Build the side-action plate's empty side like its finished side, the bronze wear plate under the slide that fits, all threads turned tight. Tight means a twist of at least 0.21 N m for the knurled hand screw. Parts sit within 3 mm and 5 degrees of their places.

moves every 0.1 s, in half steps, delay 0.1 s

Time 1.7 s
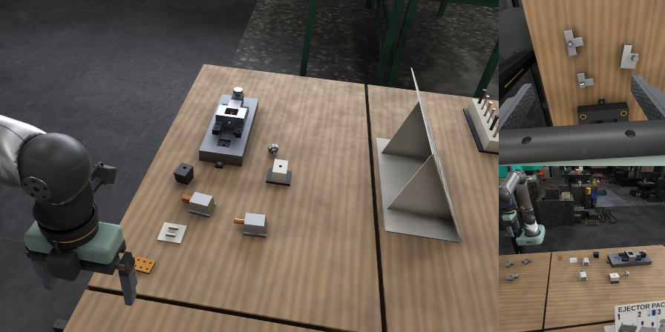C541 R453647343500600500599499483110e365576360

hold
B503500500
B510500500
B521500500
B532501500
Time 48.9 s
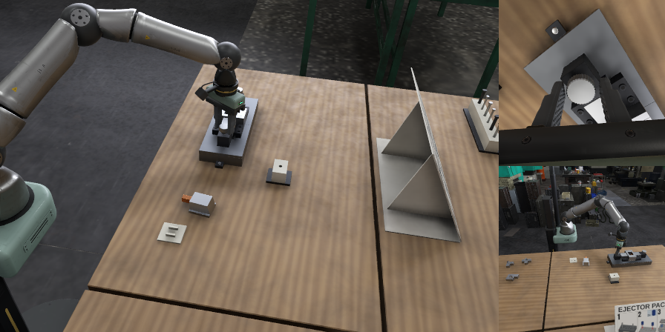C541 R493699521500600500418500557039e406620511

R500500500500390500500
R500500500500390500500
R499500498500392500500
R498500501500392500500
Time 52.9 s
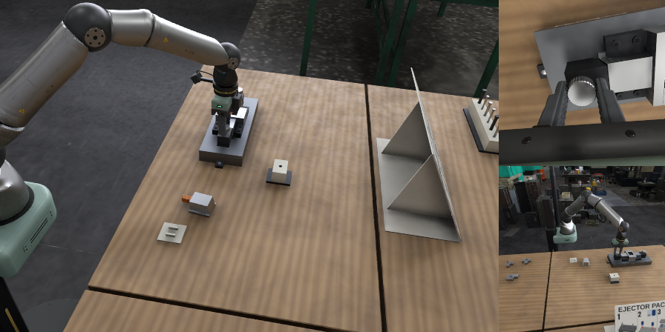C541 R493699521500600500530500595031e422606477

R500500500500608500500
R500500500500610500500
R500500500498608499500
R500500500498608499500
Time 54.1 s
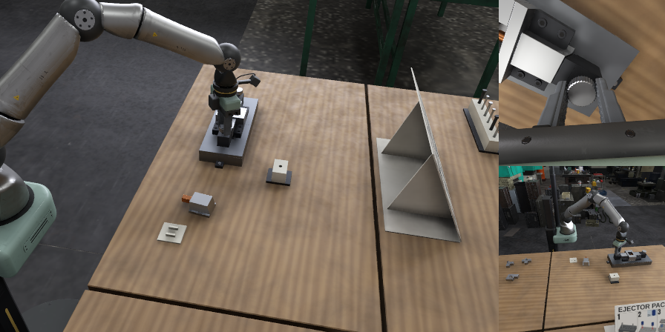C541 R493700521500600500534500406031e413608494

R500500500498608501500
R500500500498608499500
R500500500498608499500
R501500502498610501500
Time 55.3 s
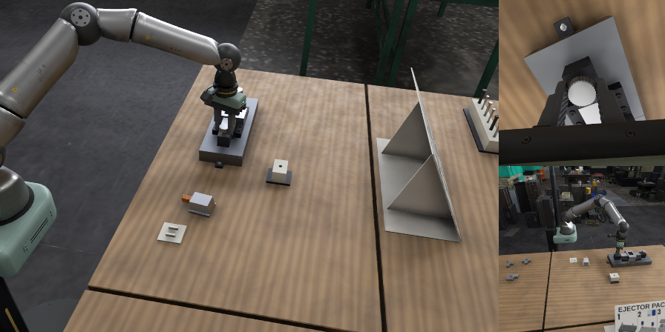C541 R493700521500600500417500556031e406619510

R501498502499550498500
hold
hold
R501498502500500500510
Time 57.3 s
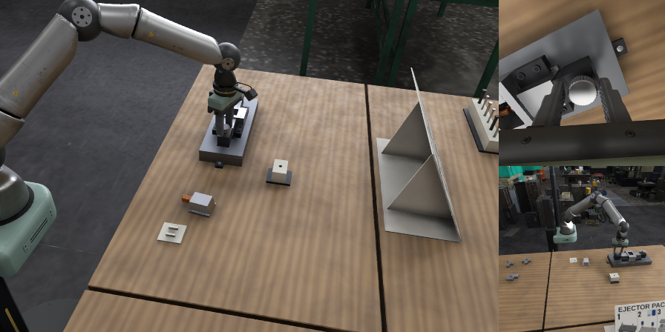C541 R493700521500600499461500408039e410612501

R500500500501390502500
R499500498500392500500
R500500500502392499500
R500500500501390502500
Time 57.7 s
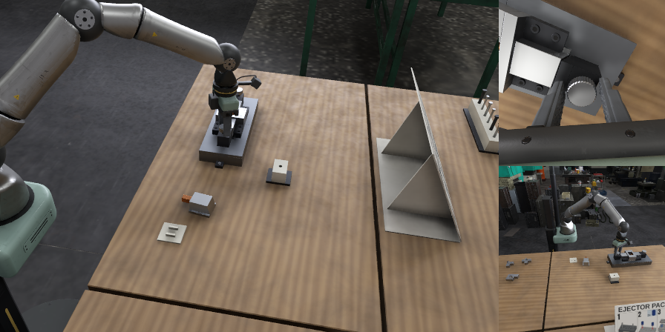C541 R493700521500600499532499405039e413609495

R500500500500390500500
R498500501500392500500
R499498498500392500500
R502502499501390502500
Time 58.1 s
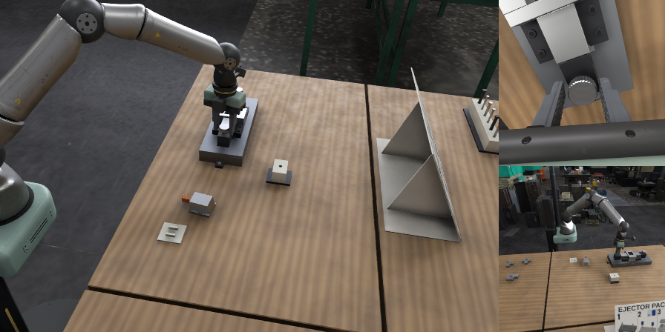C541 R493700521500600499592500461039e416607489

R500500500501390502500
R500500500502392499500
R500500500502392499500
R500500500500390500500
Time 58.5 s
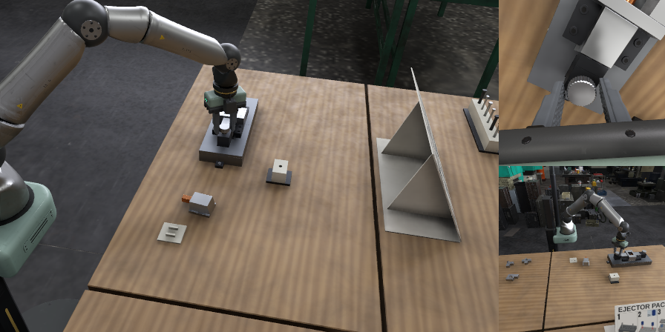C541 R493700521500600500586500551039e419606483

R500500500500390500500e512502482
R500500500501394502500
R498500501501430502500
R500500500500474500500
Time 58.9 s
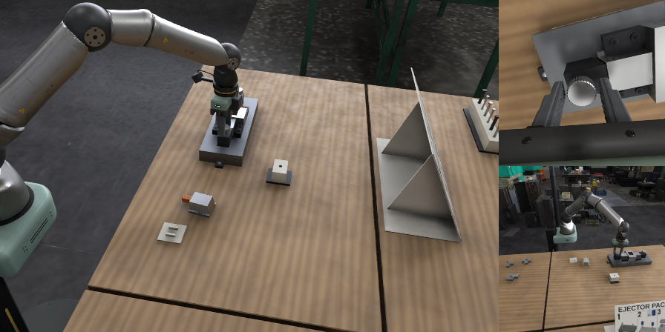C541 R493700521500600499530501595039e422607478

hold
hold
R500500500502500499486
R500500500
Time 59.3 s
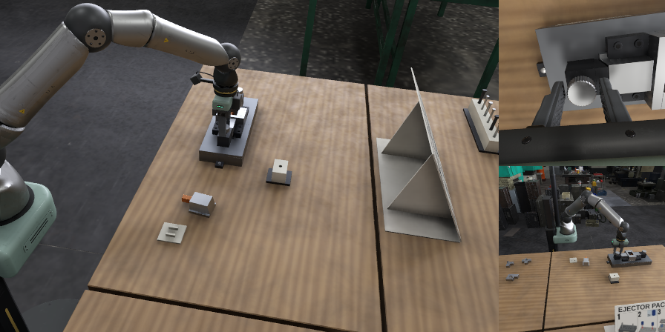C541 R493700521500600499519501598039e422607478

R500500500500500500500
hold
R500500500500504500500
R500500500500538500500
R500500500500582500500
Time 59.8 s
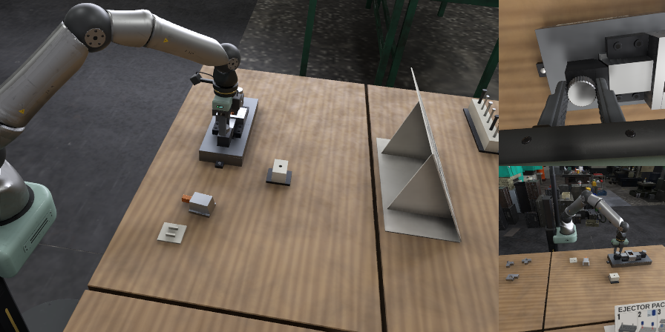C541 R493700521500600500520500598031e422606477

R500500500498604501500
R500500500498608501500
R500500500498608501500
R500500500498608501500
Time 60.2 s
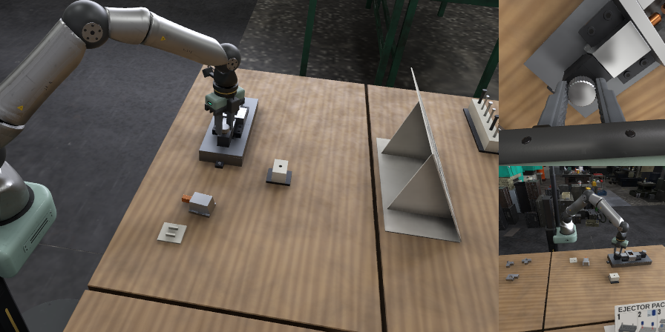C541 R493700521500600500579500561031e420606482

R500500500498610501500
R500500500498610501500
R500500500498610501500
R500500500500610500500
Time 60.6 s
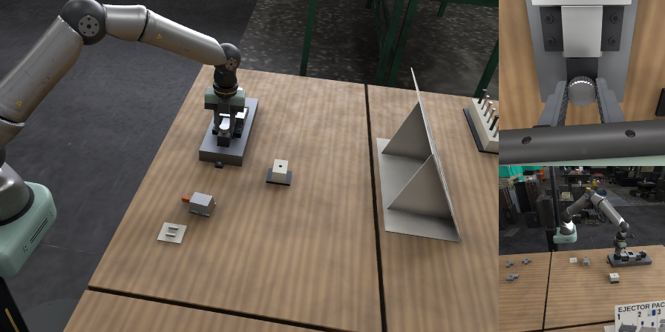C541 R493700521500600500598500483031e417607487

R500500500499608498500
R500500500498608499500
R500500500498610501500e485512534
R500500500500610500500
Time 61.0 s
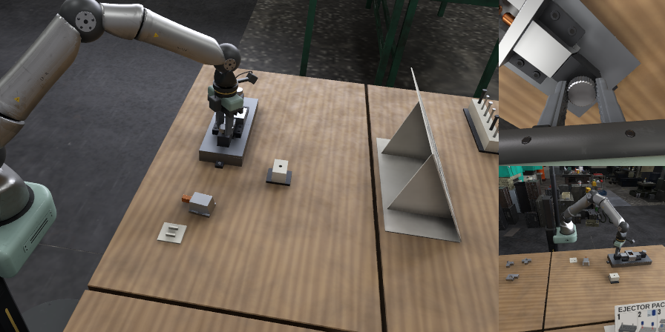C541 R493700521500600500553500415031e414608493

R500500500499608498500
R500500500498608499500
R500500500498610501500
R501500502500610500500
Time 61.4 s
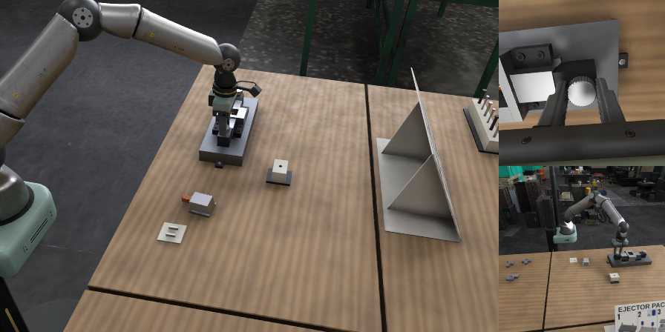C541 R493700521500600500473500404031e411611499

R501500502500610500500
R501500502498608501500
R501500502498608501500
R501500502500610500500e487522529
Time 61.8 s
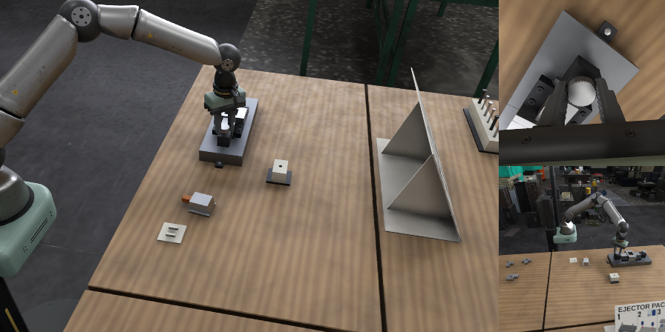C541 R493700521500600500410500456031e409614505

R501500502500610500500
R501500502499610498500
R501500502499608498500
R501500502500606500500
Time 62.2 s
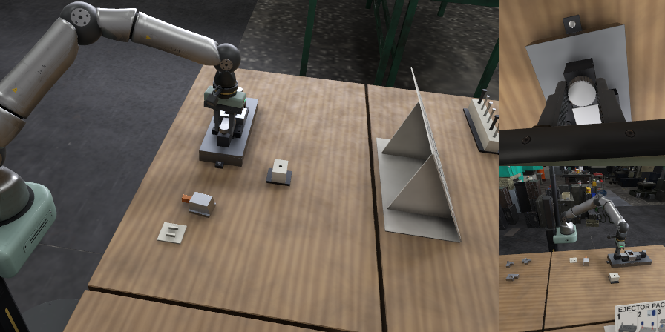C541 R493700521500600500407500537031e406619510

R501498502500572500500
R501498502500528500500
hold
hold
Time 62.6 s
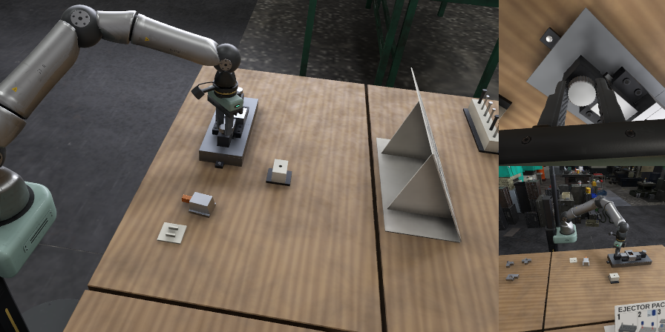C541 R493700521500600500439500579031e405621513

R501498502499498498510
R501498502499498498508
R501500502
hold
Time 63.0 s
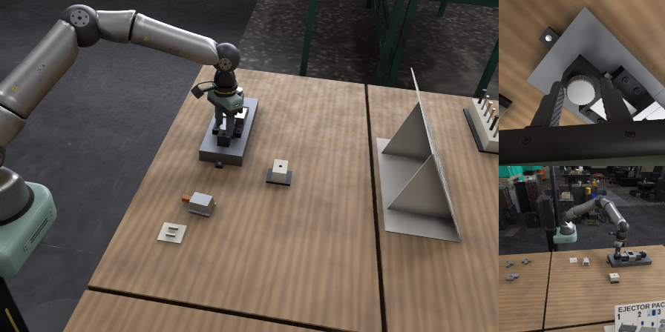C541 R493700521500600500439500579039e405621513

R499502498500482500500
R499500498501440502500
R502500499500406500500e508486485
R502500499500392500500
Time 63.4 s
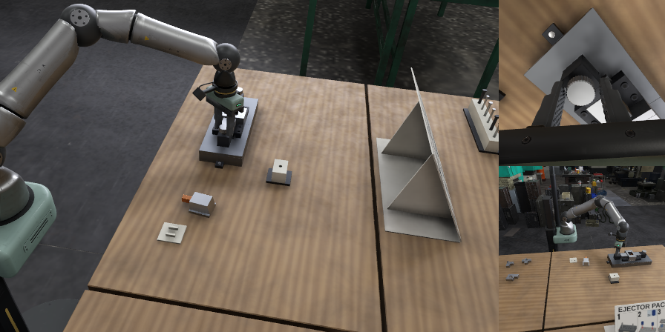C541 R493700521500600500430500571039e406620512

R498500501500390500500
R500500500500390500500
R500500500500392500500
R500500500500392500500
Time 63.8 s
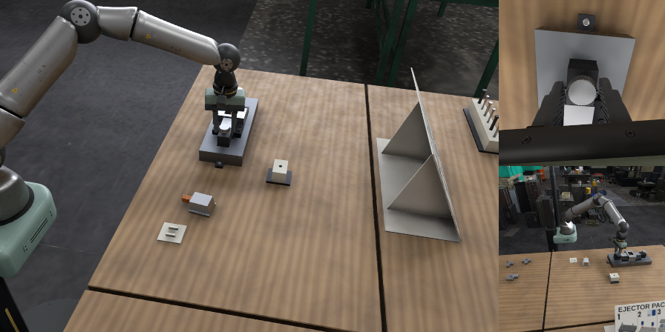C541 R493700521500600500400500498039e408616507

R499498498501390502500
R500500500501390502500
R500500500500392500500
R500500500500390500500e509490481
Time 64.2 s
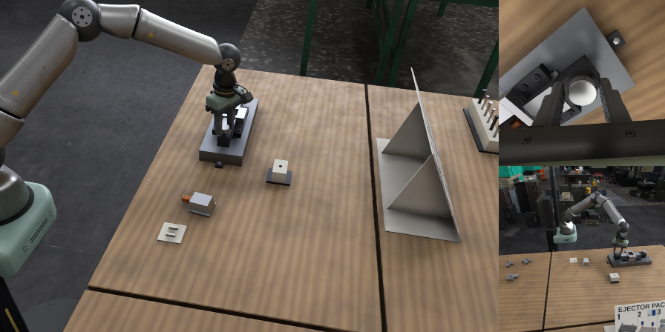C541 R493700521500600500435500424039e410612501

R500498500500390500500
R500500500501392502500
R499500498501392502500
R500500500500392500500
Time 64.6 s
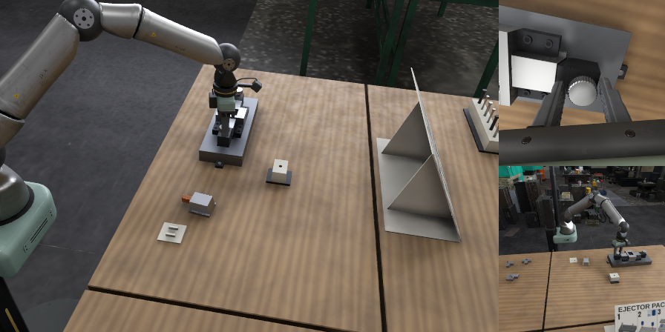C541 R493700521500600500523500403039e413610496

R500500500500390500500
R500500500500390500500
R500500500502392501500
R498500501501392502500
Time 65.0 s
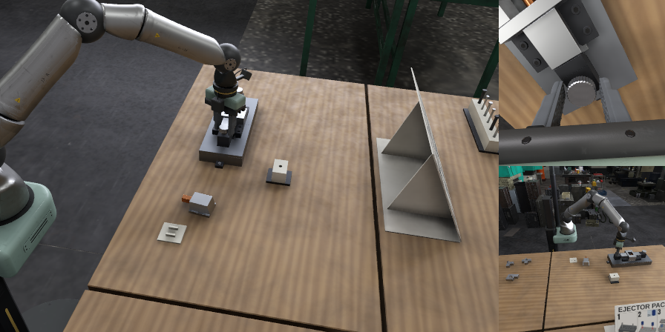C541 R493700521500600499587499452039e416607490

R500500500500390500500
R500500500502390499500
R499500498502392499500
R500500500500392500500
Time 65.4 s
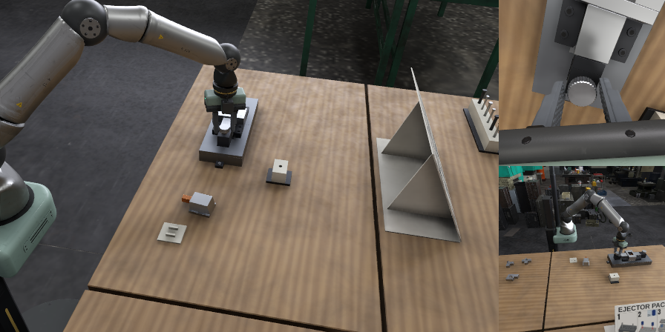C541 R493700521500600500595500533039e419606484

R500500500500392500500
R502502499501392502500
R500500500501408502500e510502485
R500500500500450500500
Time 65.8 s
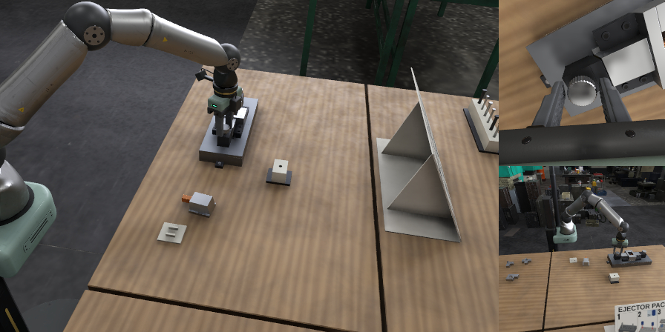C541 R493700521500600500540500592039e422607478

hold
hold
hold
R500500500500500500486
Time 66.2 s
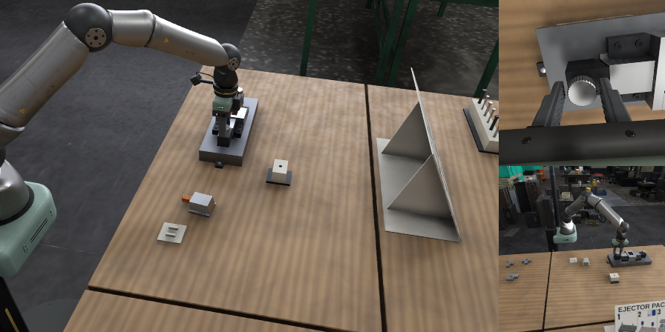C541 R493700521500600499519501598039e422606478

hold
R500500500
hold
R500500500500518500500
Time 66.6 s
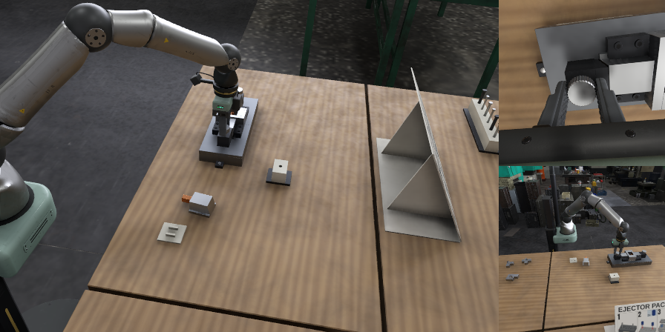C541 R493700521500600499518501598031e422606478

R500500500500560500500
R500500500500596500500
R500500500499608498500
R500500500499608498500
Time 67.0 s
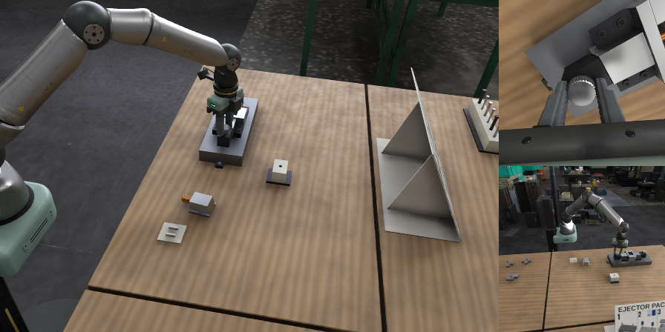C541 R493700521500600500565500576031e421606480

R500500500500610500500
R500500500500610500500
R500500500498608501500
R500500500498608501500
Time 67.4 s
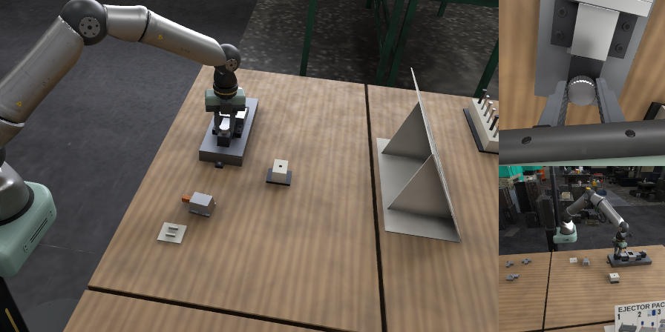C541 R493700521500600500599500513031e418606485

R500500500498610501500
R501500502499610498500
R501500502499608498500
R501500502499608498500e484510532
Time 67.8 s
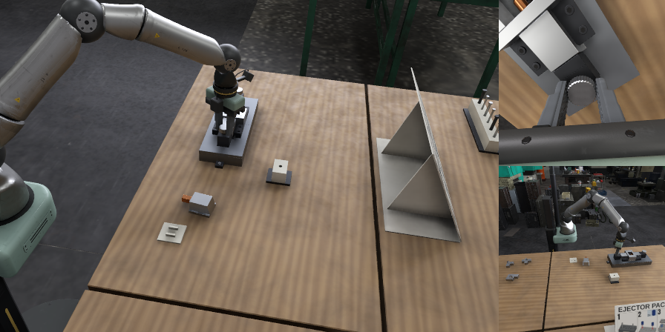C541 R493700521500600500569500428031e415608491

R501500502498610501500
R501500502498610501500
R501500502499608498500
R501500502499608498500
